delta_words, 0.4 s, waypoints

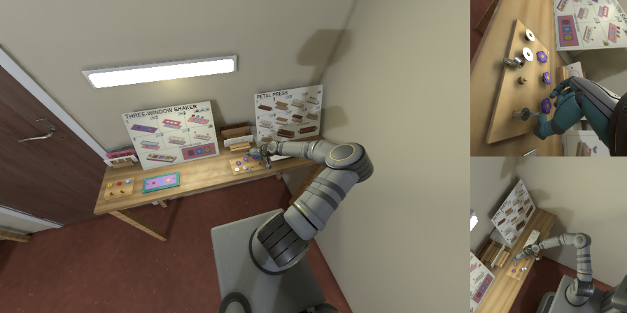R 112 713 549, 12 95 28, -91 -1 42, 24, tips 13 14 90, 13 64 91, 5 37 63. Base. Camera 1543, 0 79 62, 100 0 0

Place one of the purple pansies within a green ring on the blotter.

R right 0 close 8t501505500i501493500m500500500 B500500500
